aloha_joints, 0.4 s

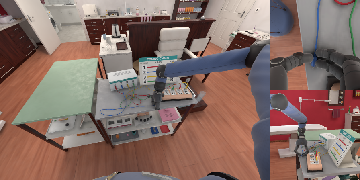R joints 93 38 -117 112 -66 -7 160, 665 -192 3, 0 0 -100, 100 4 0, 4, tips 0 -16 158, 15 11 160, -15 12 160. Torso joints 777. Base. Camera 138 -7 745, 70 -1 -71, -2 -100 0
[1.625, 0.665, -2.037, 1.952, -1.154, -0.118, 2.785, 0.03, 0.000, -0.016, 0.158, 0.015, 0.011, 0.160, -0.015, 0.012, 0.160, 0.777, 0.000, 0.000, 0.000]

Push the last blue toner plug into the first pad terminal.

[1.679, 0.687, -2.037, 1.999, -1.162, -0.120, 2.619, 0.00, 0.000, -0.013, 0.157, 0.015, 0.009, 0.159, -0.015, 0.010, 0.159, 0.776, 0.000, 0.000, 0.000]
